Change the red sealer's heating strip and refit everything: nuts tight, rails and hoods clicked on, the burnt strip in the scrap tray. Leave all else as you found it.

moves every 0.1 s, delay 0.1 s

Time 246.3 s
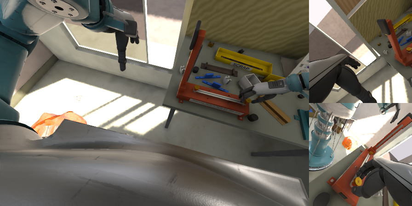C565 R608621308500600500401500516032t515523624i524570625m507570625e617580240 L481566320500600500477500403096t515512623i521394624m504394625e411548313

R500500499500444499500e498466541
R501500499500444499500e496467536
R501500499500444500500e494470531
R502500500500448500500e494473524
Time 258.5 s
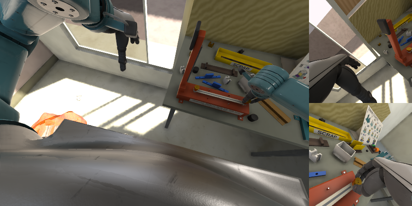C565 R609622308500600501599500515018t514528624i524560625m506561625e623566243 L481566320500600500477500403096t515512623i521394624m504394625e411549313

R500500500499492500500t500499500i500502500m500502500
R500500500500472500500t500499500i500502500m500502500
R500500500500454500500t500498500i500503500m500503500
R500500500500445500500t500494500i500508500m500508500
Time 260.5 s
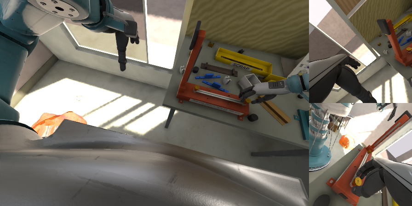C565 R608622308500600500403500523032t515523625i524570625m506571626e629555238 L481566320500600500477500403096t515512623i521394624m504394625e411549313

R500500500499444499500e477499549
R500501499499443499500
R501500500500443499500
R502500499500444499500e481495527
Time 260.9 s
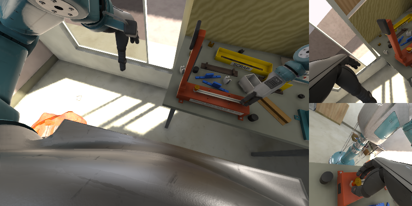C565 R608621307499600500417499444032t515523625i524570625m506571626e620555257 L481566320500600500477500403096t515512623i521394624m504394625e411548313

R502500500500460498500
R501500500500482498500
hold
hold
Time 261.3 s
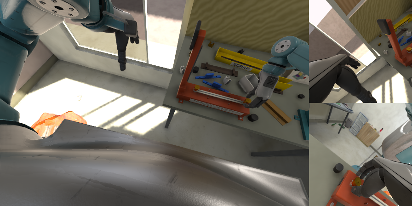C565 R608621307500600500460500408032t515523625i524570625m506571626e615554265 L481566320500600500477500403096t515512623i521394624m504394625e411548313

hold
hold
Rt500505500i500496500m500495500
Rt500506500i500495500m500494500
Rt500506500i500495500
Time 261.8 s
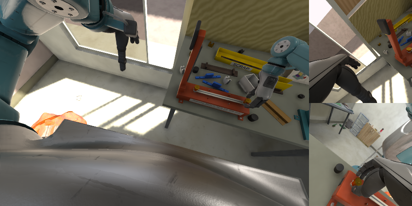C565 R608621307500600500460501408028t515525625i524568625m506568626e615554265 L481566320500600500477500403096t515512623i521394624m504394625e411548313

Rt500501500i500495500m500494500
Ri500495500m500494500
Ri500495500m500494500
Ri500495500m500499500
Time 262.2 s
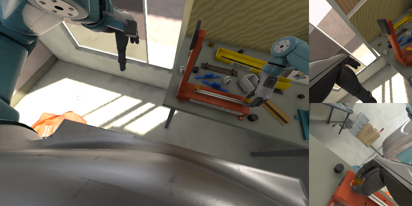C565 R608621307500600500460501408021t515526625i524562626m507562626e615554265 L481566320500600500477500403096t515512623i521394624m504394625e411548313

Rt500503499i500499500m500498499
Rt500508498i499499499m500496498
Rt501510498i499498499m500494498
R500500500500507500500i499497499
R499500500500527500500
R499500500500546500500
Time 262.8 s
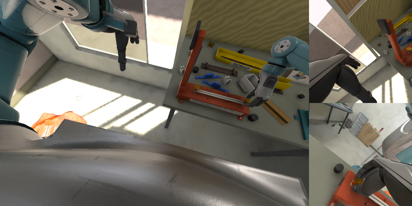C565 R608621307500600500457501410018t515528624i524561625m507561626e615554265 L481566320500600500477500403096t515512623i521394624m504394625e411548313

R500500501500555500500m499495498e519501472
R500500501500556501500
R500500501501556501500t500510498i499496499
R500501501501556500500i499495498m500494497
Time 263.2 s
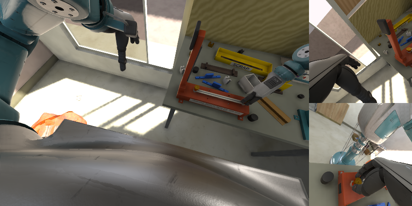C565 R608622308501600500407500462018t515528625i524561626m506561626e622556254 L481566320500600500477500403096t515512623i521394624m504394625e411549313

R500500501500556500500t500511497m500493497e520491451
R501500501500555500500
R501501501501552500500
R501501501501548500500
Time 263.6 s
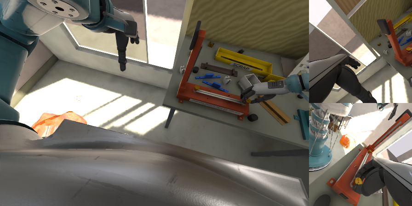C565 R608622308501600499409501542018t515528624i524561625m507561626e631553234 L481566320500600500477500403096t515512623i521394624m504394625e411549313

R501500500501542500500
R501500500501536500500
R501500500501533500500
R501500500501532500500
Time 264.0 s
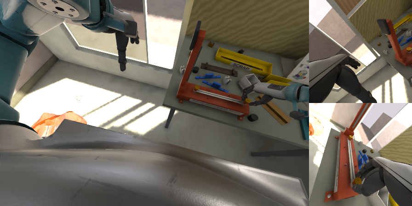C565 R608622308500600499451501587017t515529624i524561625m507561626e633548223 L481566320500600500477500403096t515512623i521394624m504394625e411549313

R501501500500533500500
R501500500500534500500
R501500500500536500500
R501500500500543500500
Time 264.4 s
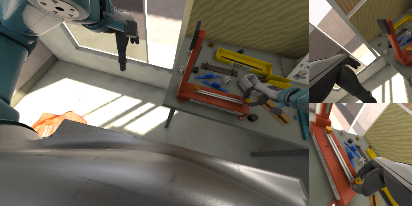C565 R608622308500600499497501600017t515529624i524561625m507561626e634548220 L481566320500600500477500403096t515512623i521394624m504394625e411549313

R501500500501550500500e496514521
R502500500501554500500
R502500500500556500500
R502500500500557500500
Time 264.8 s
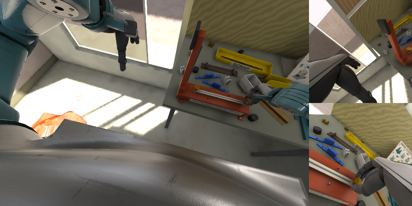C565 R609622308500600500561500579018t515528624i524561625m507561626e632554228 L481566320500600500477500403096t515512623i521394624m504394625e411549313

R501500499500554499500
R500499499499536499500
hold
hold
